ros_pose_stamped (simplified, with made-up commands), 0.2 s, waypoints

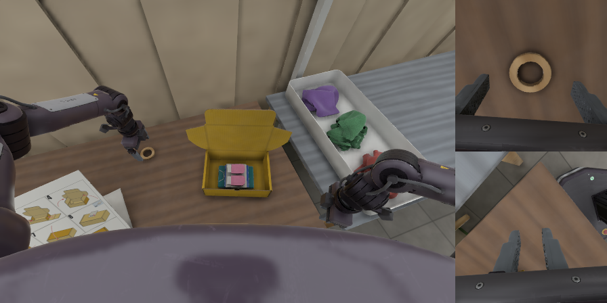R 254 -309 919, -1 0 -100, -94 34 1, 26. L 545 368 837, 0 0 -100, 100 -3 0, 102. Base. Head 0 60. Camera 122 0 1538, 50 0 -87, 0 -100 0
right_pose: {position: {x: 0.2540, y: -0.3085, z: 0.9195}, orientation: {x: 0.575, y: -0.818, z: -0.002, w: 0.003}}
right_gripper: {position: 0.0264}
left_pose: {position: {x: 0.5448, y: 0.3677, z: 0.8370}, orientation: {x: -0.716, y: -0.698, z: 0.000, w: 0.001}}
left_gripper: {position: 0.1021}
base: {forward: 0.0000, left: 0.0000, turn_left: 0.000}
head: {pan: 0.001, tilt: 1.045}

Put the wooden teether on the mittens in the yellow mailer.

right_pose: {position: {x: 0.2541, y: -0.3085, z: 0.9194}, orientation: {x: 0.575, y: -0.818, z: -0.002, w: 0.003}}
right_gripper: {position: 0.0270}
left_pose: {position: {x: 0.5445, y: 0.3665, z: 0.8085}, orientation: {x: -0.716, y: -0.698, z: -0.001, w: 0.001}}
left_gripper: {position: 0.0900}
base: {forward: 0.0001, left: 0.0000, turn_left: 0.000}
